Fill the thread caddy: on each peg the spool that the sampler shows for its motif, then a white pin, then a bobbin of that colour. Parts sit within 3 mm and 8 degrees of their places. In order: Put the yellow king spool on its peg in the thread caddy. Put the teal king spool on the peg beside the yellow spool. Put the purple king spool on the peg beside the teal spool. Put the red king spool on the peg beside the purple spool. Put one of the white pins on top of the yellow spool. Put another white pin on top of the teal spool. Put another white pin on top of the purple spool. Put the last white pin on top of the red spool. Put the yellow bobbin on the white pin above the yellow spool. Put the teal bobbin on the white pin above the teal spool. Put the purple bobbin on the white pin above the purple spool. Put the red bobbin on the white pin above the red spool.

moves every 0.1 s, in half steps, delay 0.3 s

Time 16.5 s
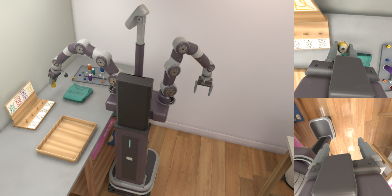C539 R616763600499600499597500477094e562664590 L326790645463592511536504593035e403696627

L460498394498478501500
L464500392498478501500
L464498392499476503500
L466498391499476503500
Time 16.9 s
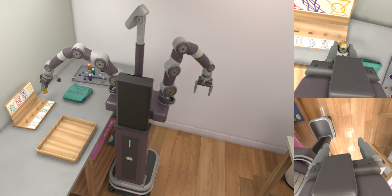C539 R616763600499600499597500477094e562664590 L317790623462592504521504598035e398699617

L468498392501474502500
L468500392501474502500
L468502392501474502500
L469508394503474501500
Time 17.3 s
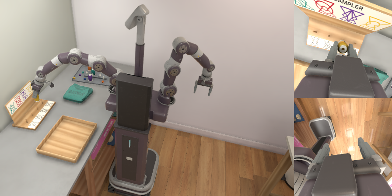C539 R616763600499600499597500477094e562664590 L309790597461592497501503600035e393706604

L471520397504474503500
L474532407502474504500
L481538435501482502500
L491538466499490503500
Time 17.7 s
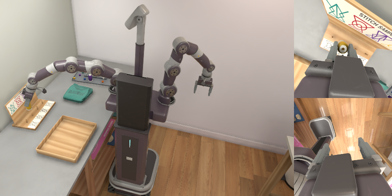C539 R616763600499600500597500477094e562664590 L302793575462592493482501598035e388718594

L498524488
hold
L503496501500500500500
hold
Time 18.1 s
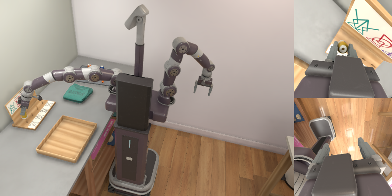C539 R616763600500600500597500477094e562664590 L299800565462592490474500596035e385730589

hold
hold
hold
hold
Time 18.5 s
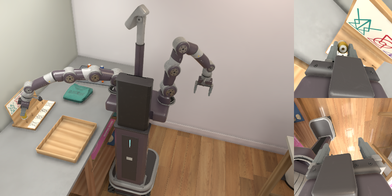C539 R616763600500600500597500477094e562664590 L299800565462592490474500596035e385730589

L504496503
L503496505
hold
hold
hold
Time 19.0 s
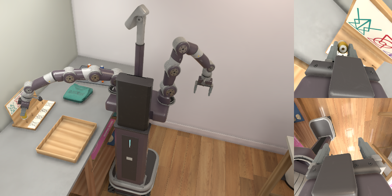C539 R616763600500600500597500477094e562664590 L299800565462592490474500596035e385730589

L504504500
L506512499
L506514499
L504512500
L503510501
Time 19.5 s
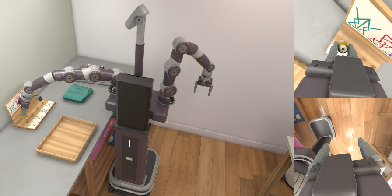C539 R616763600500600500597500477094e562664590 L299801566462592490474500596035e385730590

L504512503
L504516503
L503522501500498500500
L501524502
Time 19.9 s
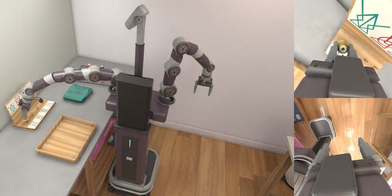C539 R616763600500600500597500477094e562664590 L300804565462592490474500596035e385731589

L501524502
L503520501
L503514501
L503508501
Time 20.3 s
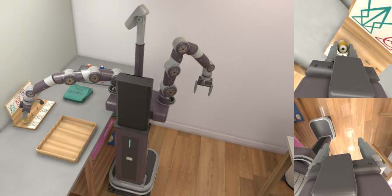C539 R616763600500600500597500477094e562664590 L300810566462592489473500596035e385736589

L503504501
L501500502
hold
hold
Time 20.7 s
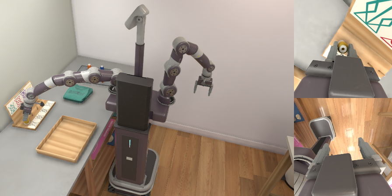C539 R616763600500600500597500477094e562664590 L300813565462592489473500596035e385738589

L503500501500500500513
hold
hold
L501496502
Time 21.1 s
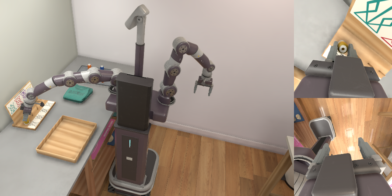C539 R616763600500600500597500477094e562664590 L300813565462592489473500596035e385738589

hold
hold
hold
L503472501
L504448507498502501500
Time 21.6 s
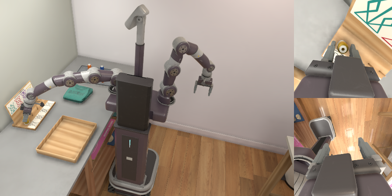C539 R616763600500600499597500477094e562664590 L300814565462592489473500596048e385738589

L518446541498510501500
L536460578496520497500
L544474597498524496500
L544486606498526496504
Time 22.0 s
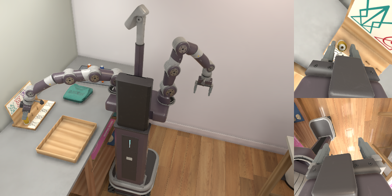C539 R616763600500600500597500477094e562664590 L300807567462592489474500597048e385733589

L542494607498526496500
L541498608498524496500
L542498609500524496500
L542498609500524496500
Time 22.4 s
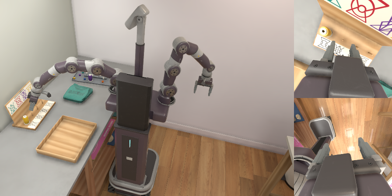C539 R616763600500600499597500477094e562664590 L310803590462592495494503600052e390713601

L542498609501524497500
L542500609501522497500
L542500609501522497500
L543500609501522497500
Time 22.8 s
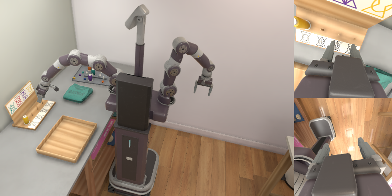C539 R616763600500600499597500477094e562664590 L317803610463593500509504600052e393708609

L542498607501522497500
L545500608503522496500
L547500607503520496500
L549498606503520496500
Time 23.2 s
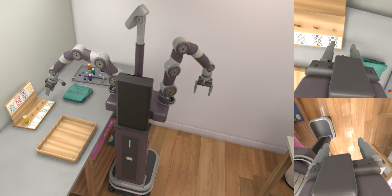C539 R616763600500600499597500477094e562664590 L327803636465594506527504596052e398703623

L550498605504520498500
L552500604504520498500
Re500500500 L554500603501520497500e517494552
L556500602501520497500
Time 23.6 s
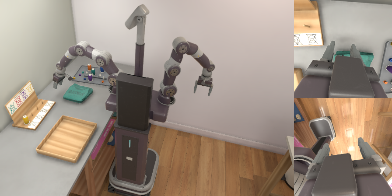C539 R616763600500600499597500477094e562664590 L335803656468594511539502592052e401702631

L557500601503522496500
L561498599503522496500
L563498598501520497500
L564500597501520497500
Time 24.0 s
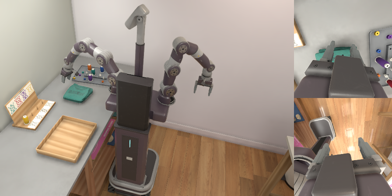C539 R616763600499600499597500477094e562664590 L348803680472594517554501584052e407701644

L565500594501522497500
L565498594501522497500
L567498593501522497500
L569500592501522497500
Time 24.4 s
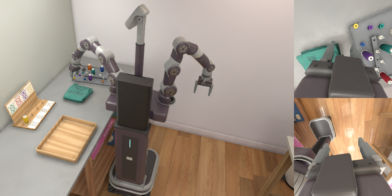C539 R616763600500600499597500477094e562664590 L362803700476595521566500575052e413702654

L569500592499524498500
L569502592499524498500
L567504589499524498500
L564510584499524498500
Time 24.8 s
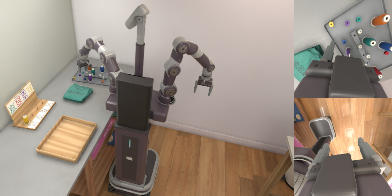C539 R616763600500600499597500477094e562664590 L376803720481596523577500563052e420705664

L550514566500520500500
L533518544500514500500
L516512521
hold
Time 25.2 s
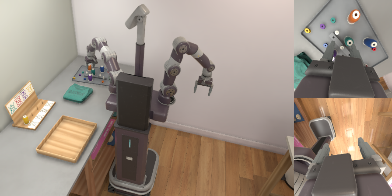C539 R616763600499600499597500477094e562664590 L388805736486596524586500551052e425711671

hold
hold
hold
hold
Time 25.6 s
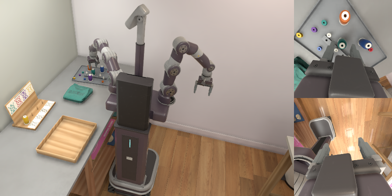C539 R616763600499600499597500477094e562664590 L391807740487596524588500547052e426715675

L500498496
hold
hold
L499498498
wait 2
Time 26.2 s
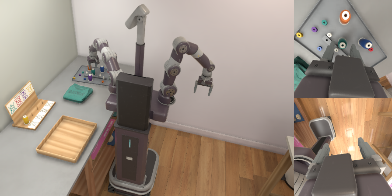C539 R616763600499600499597500477094e562664590 L391807740487596525588500547052e426715674

L501508497
L502520499
L500528500
L501530497
